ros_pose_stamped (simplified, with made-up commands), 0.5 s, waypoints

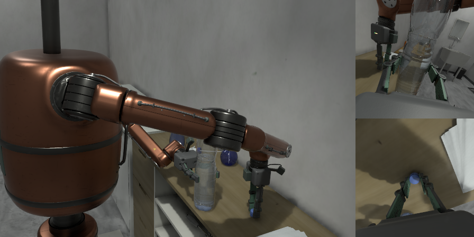R 654 -217 26, 0 0 -100, -24 -97 0, 31. L 505 -99 139, 6 -100 0, -100 -6 0, 77. Camera -90 -1162 755, 39 87 -31, 92 -40 2
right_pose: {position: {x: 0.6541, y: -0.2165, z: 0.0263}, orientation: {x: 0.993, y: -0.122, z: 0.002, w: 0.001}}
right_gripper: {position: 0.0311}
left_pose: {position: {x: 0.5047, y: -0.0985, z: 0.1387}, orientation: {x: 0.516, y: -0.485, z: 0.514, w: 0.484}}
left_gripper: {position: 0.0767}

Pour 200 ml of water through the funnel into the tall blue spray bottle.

right_pose: {position: {x: 0.6541, y: -0.2160, z: 0.0407}, orientation: {x: 0.993, y: -0.122, z: 0.001, w: -0.003}}
right_gripper: {position: 0.0603}
left_pose: {position: {x: 0.5042, y: -0.0926, z: 0.1475}, orientation: {x: 0.515, y: -0.484, z: 0.515, w: 0.485}}
left_gripper: {position: 0.0736}
